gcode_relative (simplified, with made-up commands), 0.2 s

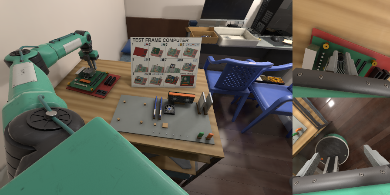R 441 -235 284, 0 0 -100, 0 -100 0, 110. L 462 832 58, 0 0 -100, 55 -84 0, 17. Base. Head 40 47. Camera 115 53 574, 52 44 -73, 64 -77 0

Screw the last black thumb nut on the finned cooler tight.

T2 G91 G1 X-1.5 Y1.6 Z-0.1 A0.2 B-0.3 C16.3 S17.0
